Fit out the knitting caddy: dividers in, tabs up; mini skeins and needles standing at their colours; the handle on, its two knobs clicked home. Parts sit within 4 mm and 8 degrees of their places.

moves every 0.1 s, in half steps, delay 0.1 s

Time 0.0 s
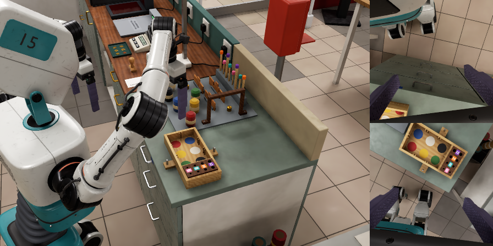C540 R487675479500600500566500425128e479624406 L412693512500600500434500575128e353640557

hold
R500496500 L500496500
R500482500e500482500 L500482500e500482500
R500466500e500464500 L500466500e500464500
R500456500e500456500 L500456500e500456500
R500448500e499458502 L500448500e501456498
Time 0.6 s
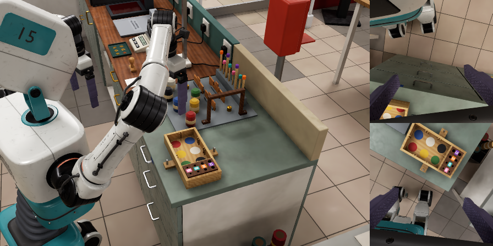C540 R487669479500600500566500425128e479620406 L412687512500600500434500575128e353636557

R500450500e499458502 L500450500e501458498
R500458500e500460500 L500458500e500458500
R500462500e500460500 L500462500e500460500
R500462500e500460500 L500462500e500460500
R500464500e501460498 L500466500e499462502
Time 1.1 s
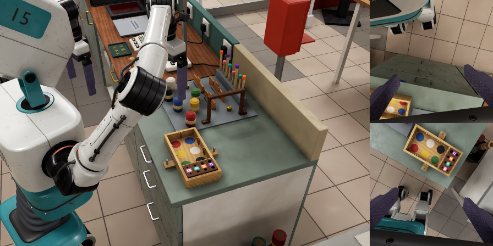C540 R487656479500600500566500425128e479608407 L412675512500600500434500575128e353624557

R500476500e503464497 L500476500e500466503
hold
hold
hold
hold
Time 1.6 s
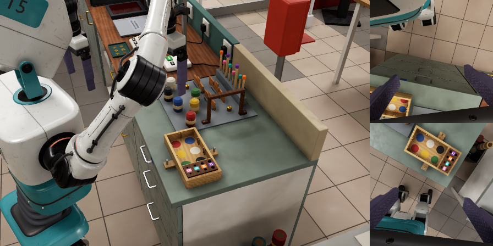C540 R487653479500600500566500425128e479601406 L412671512500600500434500575128e353618557

hold
B500500501
B500500507
B500500517
B500500528
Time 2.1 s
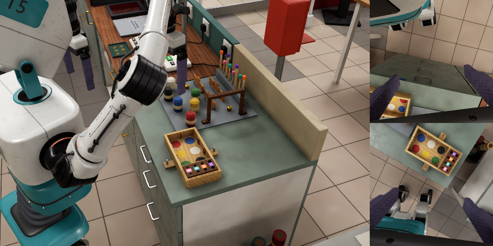C540 R486652481500600500567500426128e479601407 L411670513500600500433500574128e352618557

B500500538
R499500502 L499500502 B500500546
B500500554
L497500500 B500500562
R499498502 B500500568
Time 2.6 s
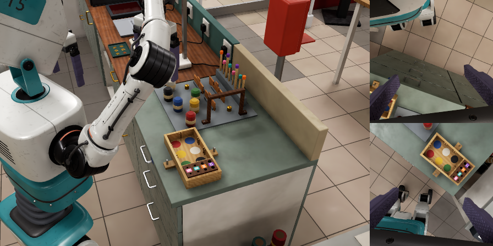C540 R478652498500600500579500438128e483601422 L398670516500600500421500561128e335618551

B500500572
B500500575
B500500577
R500500500 B500500578
B500500576
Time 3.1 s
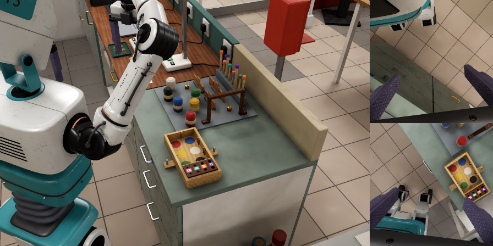C540 R458652523500600500593500463128e484601451 L376670517500600500407500536128e306618533

B500500573
B500500569
B500500564
B500500557
B500500549
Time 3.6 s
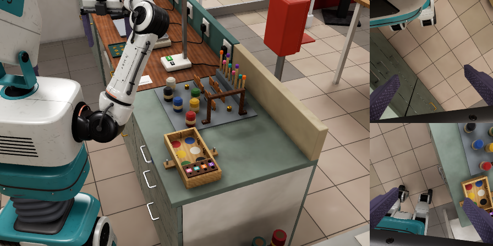C540 R433652539500600500599500490128e478601479 L356670512500600500401500510128e284618508

B500500541
B500500531
R503500500 L502500501 B500500521
B500500510
R503500500 B503500503
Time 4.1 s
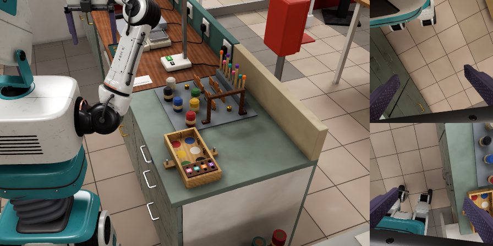C540 R421652545500600500600500502128e472601492 L347670508500600500400500498128e275618493

B512500500
B524500499
L500502506 B535500499
B545500500
B553500500
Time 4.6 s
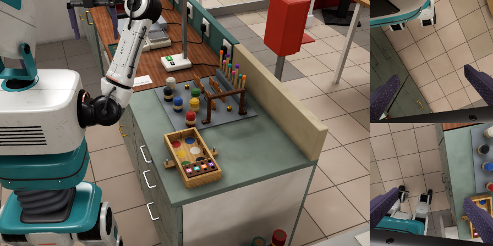C540 R421652557500600500600500502128e472601501 L347670520500600500400500498128e275618502

B558500500
B562500500
B563500500
B563500500
B560500500
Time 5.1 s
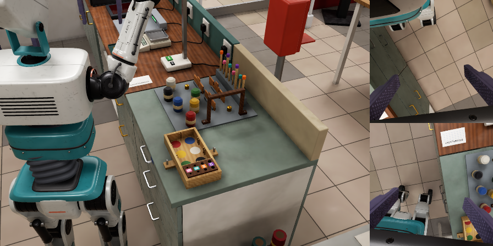C540 R420652590500600500600500502128e471601534 L346671554500600500400500498128e274618535

B554500500
B547500500
B539500500
B528500500
B517500500
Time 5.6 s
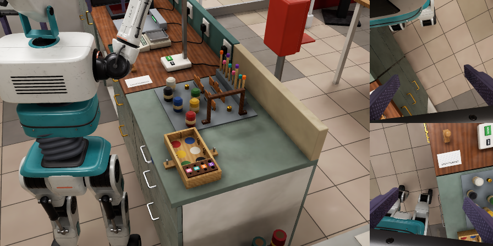C540 R419652618500600500600500502128e470601563 L346671581500600500400500498128e274618564

hold
B500500497
B499500492
B500500486
B500500481
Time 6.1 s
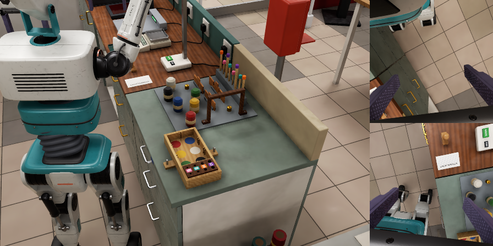C540 R421652619500600500600500501128e471601566 L347670584500600500400500499128e274618569

B500500476
R501500498 B501500471
R501500498 B501500466
L502500501 B500500461
B500500456
